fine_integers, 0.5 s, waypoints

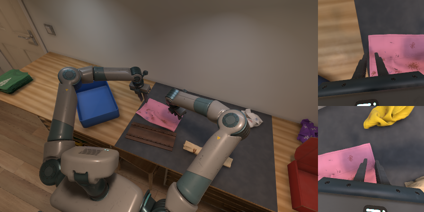R 661 -129 959, 33 -11 -94, -51 -86 -8, 27. L 708 134 957, 20 -8 -98, -4 -100 8, 27. Base. Camera -45 -238 1820, 64 22 -74, 36 -93 3
66107,-12945,95905,29627,-8393,5500,2719,70777,13447,95736,30446,-539,3054,2696,0,0,0

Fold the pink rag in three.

67992,-13092,95457,28202,-12781,4271,2719,72461,12570,95385,29888,-6999,2521,2696,-3,7,3
